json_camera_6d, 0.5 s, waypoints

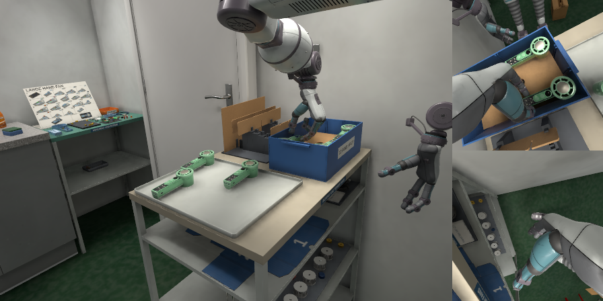R 533 124 901, -77 63 10, 64 75 17, 119, tips 21 -14 152, 30 130 154, 6 130 155. L 270 -62 1076, -40 76 51, -72 -60 34, 16, tips 22 -33 153, 23 -84 155, 9 -54 88. Base. Camera 1237, -7 -94 -33
{"right": {"position": [0.533, 0.124, 0.901], "rotation": [-0.028, -0.198, 0.980, 0.636, 0.752, 0.171], "gripper": 0.119, "thumb": [0.021, -0.014, 0.152], "index": [0.030, 0.130, 0.154], "middle": [0.006, 0.130, 0.155]}, "left": {"position": [0.270, -0.062, 1.076], "rotation": [-0.567, 0.234, -0.790, -0.722, -0.603, 0.339], "gripper": 0.016, "thumb": [0.022, -0.033, 0.153], "index": [0.023, -0.084, 0.155], "middle": [0.009, -0.054, 0.088]}, "base": [0.000, 0.000, 0.000]}

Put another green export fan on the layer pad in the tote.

{"right": {"position": [0.533, 0.123, 0.901], "rotation": [-0.029, -0.198, 0.980, 0.636, 0.752, 0.171], "gripper": 0.119, "thumb": [0.021, -0.014, 0.152], "index": [0.030, 0.130, 0.154], "middle": [0.006, 0.130, 0.155]}, "left": {"position": [0.268, -0.096, 1.059], "rotation": [-0.567, 0.235, -0.789, -0.722, -0.604, 0.339], "gripper": 0.017, "thumb": [0.022, -0.032, 0.153], "index": [0.023, -0.084, 0.155], "middle": [0.009, -0.055, 0.092]}, "base": [0.000, 0.000, 0.000]}
